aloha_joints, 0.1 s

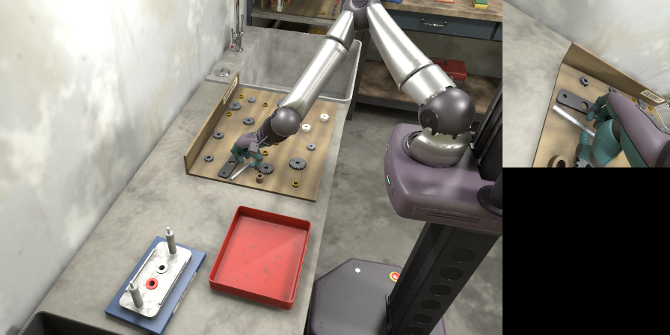R joints 51 71 57 115 50 -56 -70, 533 -61 882, 0 0 -100, 90 -44 0, 10, tips 17 29 106, 17 65 108, 6 43 74, -10 40 66, -21 39 60. Torso joints 772. Base. Camera 357 810 1697, 13 -72 -68, -98 -20 1
[0.885, 1.233, 0.988, 2.005, 0.877, -0.986, -1.227, 0.10, 0.017, 0.029, 0.106, 0.017, 0.065, 0.108, 0.006, 0.043, 0.074, -0.010, 0.040, 0.066, -0.021, 0.039, 0.060, 0.772, 0.000, 0.000, 0.000]

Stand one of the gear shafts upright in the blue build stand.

[0.885, 1.247, 0.994, 2.001, 0.871, -0.996, -1.231, 0.10, 0.017, 0.029, 0.106, 0.017, 0.064, 0.107, 0.006, 0.043, 0.074, -0.010, 0.040, 0.066, -0.021, 0.039, 0.060, 0.772, 0.000, 0.000, 0.000]
